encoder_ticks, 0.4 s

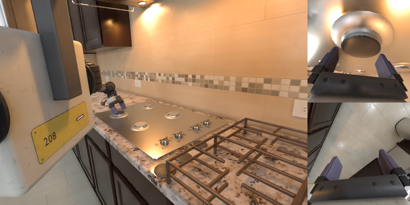R joints 52 99 -36 120 -77 101 -155, 323 -501 1180, 0 0 -100, 0 -100 0, 94. L joints 91 141 -110 89 -65 65 -82, 3 728 957, 40 -15 -91, 34 94 0, 94. Torso joints 378. Base. Camera 324 -352 1289, -7 96 -26, 100 6 -6
2640,3179,1639,3416,1177,3198,283,94,3088,3653,800,3062,1314,2792,1120,94,378,0,0,2048

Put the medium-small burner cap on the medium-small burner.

2640,3179,1639,3415,1177,3199,283,94,3016,3661,875,3169,1318,2790,1198,94,378,0,0,2048
